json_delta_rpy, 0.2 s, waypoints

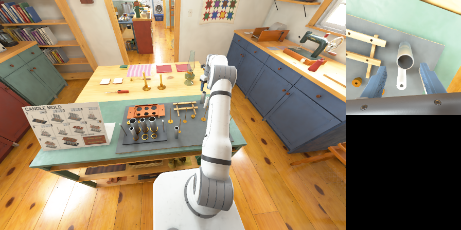R 738 -210 174, 0 0 -100, 37 -93 0, 55. Base. Head -7 49. Camera 1 140 739, 65 -8 -75, -12 -99 0

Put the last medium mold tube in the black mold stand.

{"arm": {"position": {"x": 2.2, "y": -3.2, "z": -14.2}, "rotation": {"roll": -0.2, "pitch": -0.2, "yaw": 0.0}}, "base": {"forward": 0.1, "left": 0.0, "turn_left": 0.0}, "head": {"pan": 0.1, "tilt": 0.0}}
